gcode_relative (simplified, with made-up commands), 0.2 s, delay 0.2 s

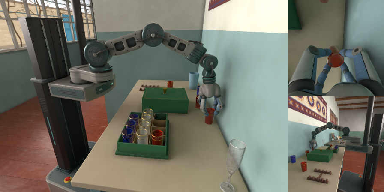R 749 137 73, 17 4 -99, 84 -53 12, 41, tips 0 -31 157, 29 0 157, 0 29 157, -32 0 157. Base. Camera 708 -690 481, -35 85 -39, 93 37 -2

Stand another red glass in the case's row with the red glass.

G91 G1 X-3.8 Y-4.5 Z20.3 A0.0 B0.0 C0.0 S25.8
